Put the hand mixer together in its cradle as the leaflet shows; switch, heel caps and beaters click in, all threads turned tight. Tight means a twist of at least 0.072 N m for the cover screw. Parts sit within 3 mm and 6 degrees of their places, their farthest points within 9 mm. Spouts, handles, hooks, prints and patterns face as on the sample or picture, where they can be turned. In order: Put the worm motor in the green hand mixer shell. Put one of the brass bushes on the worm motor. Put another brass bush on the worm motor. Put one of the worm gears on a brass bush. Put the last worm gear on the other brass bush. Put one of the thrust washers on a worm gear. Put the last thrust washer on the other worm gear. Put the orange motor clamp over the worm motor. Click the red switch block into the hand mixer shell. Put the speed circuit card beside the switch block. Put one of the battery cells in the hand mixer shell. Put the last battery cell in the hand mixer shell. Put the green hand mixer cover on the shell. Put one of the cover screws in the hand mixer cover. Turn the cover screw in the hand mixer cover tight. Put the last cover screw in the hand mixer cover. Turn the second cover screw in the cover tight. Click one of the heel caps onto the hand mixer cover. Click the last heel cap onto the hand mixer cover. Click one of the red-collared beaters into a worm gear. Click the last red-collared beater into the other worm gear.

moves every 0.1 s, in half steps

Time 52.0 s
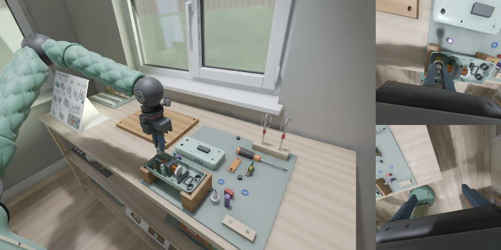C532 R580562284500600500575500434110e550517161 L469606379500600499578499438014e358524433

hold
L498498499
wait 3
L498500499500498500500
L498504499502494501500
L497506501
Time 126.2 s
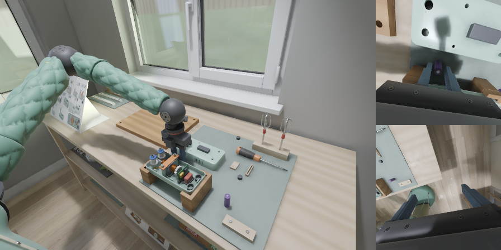C532 R580562284500600500575500434110e550517161 L484628387500600500580500441031e374536438

L497498501
hold
hold
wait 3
L498486499
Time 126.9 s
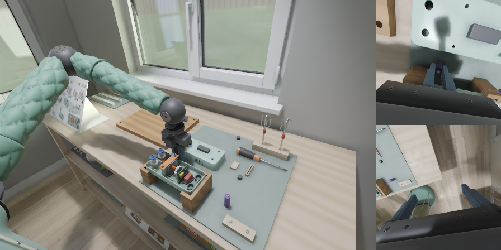C532 R580562284500600500575500434110e550517161 L484628387500600500580500441016e374536438

L498472499
L500448496
L502428492e502470487
L508412479e509458482
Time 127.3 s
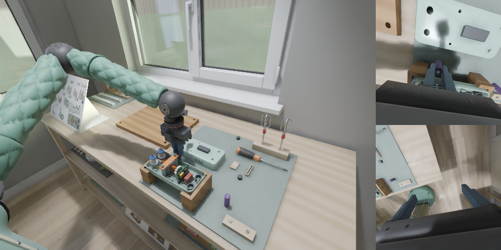C532 R580562284500600500575500434110e550517161 L484619387500600500580500441016e372532437

L518408464e524456479
L528422445e548460477
L539440428e570462473
L547458416e585466469
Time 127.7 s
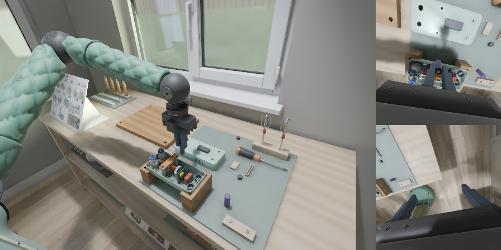C532 R580562284500600500575500434110e550517161 L490603376500600500580500441016e380522431

L549472413
L545488415501498498500
L537506427
L526526448e567504483
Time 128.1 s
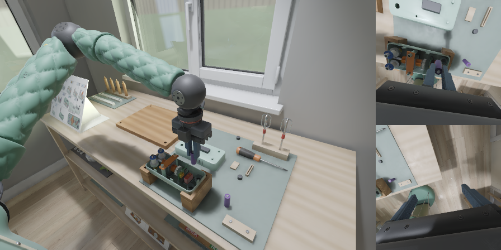C532 R580562284500600500575500434110e550517161 L500601359500600501581501441016e397517425

L514540473e547514492
L503536490
L496522498
L496510500
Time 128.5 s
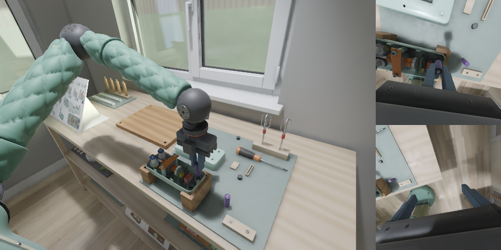C532 R580562284500600500575500434110e550517161 L502608355500600501581500441016e402519424

hold
hold
hold
hold
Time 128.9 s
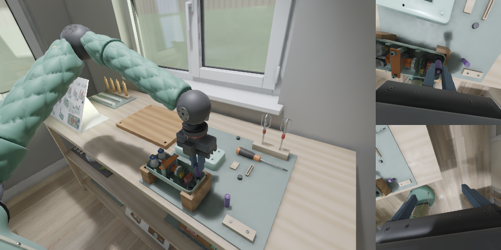C532 R580562284500600500575500434110e550517161 L502609355500600501581500441016e402519424

L497498501
hold
L498500499498500499500
L498502499496500500500
L497506501
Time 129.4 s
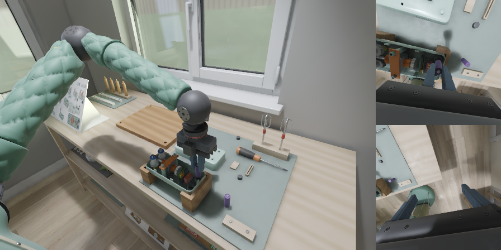C532 R580562284500600500575500434110e550517161 L503609355500600499581499441016e402520425

L497508501
L498508499
L498506499
L497508501
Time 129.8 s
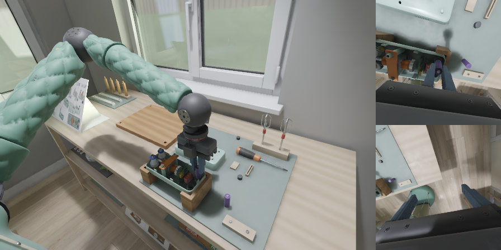C532 R580562284500600500575500434110e550517161 L503612355500600499581499441016e403521425

L496508500
L496508498
L498508499
L498508499
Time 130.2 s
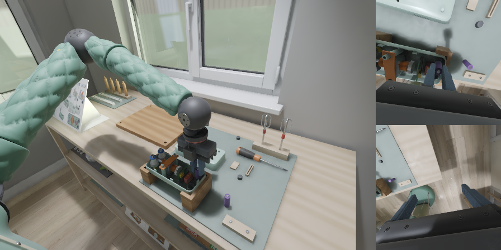C532 R580562284500600500575500434110e550517161 L503614355500600499581499441016e403522426

L497506501
L497504501
hold
hold
L497498501
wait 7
L498498499500500500510
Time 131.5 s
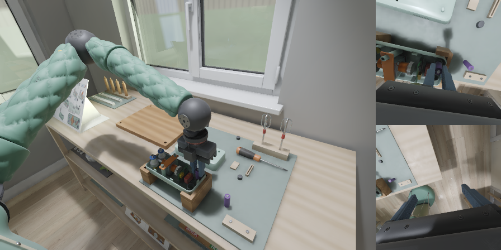C532 R580562284500600500575500434110e550517161 L503615355500600499581499441016e403523426

L498498499500500500509
hold
hold
hold
L496496500
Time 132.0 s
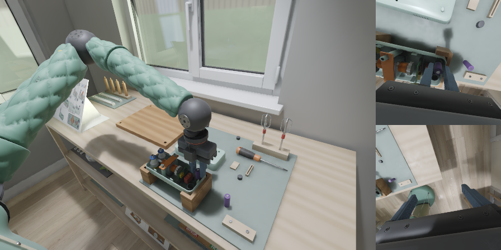C532 R580562284500600500575500434110e550517161 L503615355500600499581499441025e404523426

hold
hold
L498496499500500500506
L498488499
L498476499
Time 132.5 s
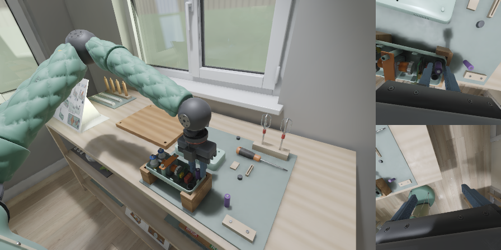C532 R580562284500600500575500434110e550517161 L502614355500600499581499441029e403523426

L498456499
L500446496
L521456481e528482481
L547480465
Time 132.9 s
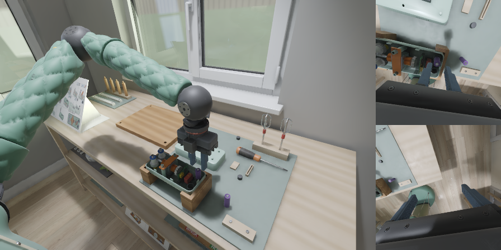C532 R580562284500600500575500434110e550517161 L504605354500600499581499441031e403519424

L565510452502502501500
L567532451
L561538455e590520465
L550538463501500498500
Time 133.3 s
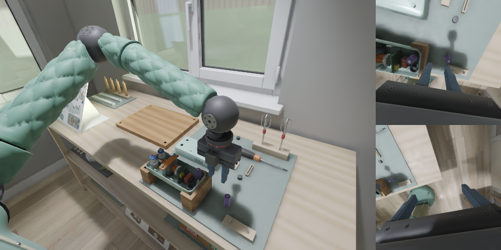C532 R580562284500600500575500434110e550517161 L517609345499600499580500441031e421521417

L534536473
L521534481
L509526491
L502518496
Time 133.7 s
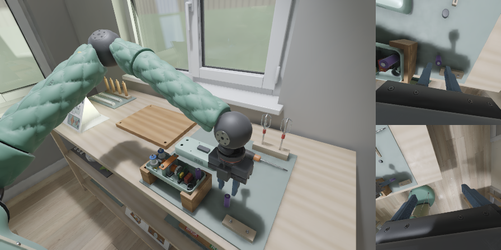C532 R580562284500600500575500434110e550517161 L524618340500600500580500440031e429524414

L497508501
hold
hold
hold
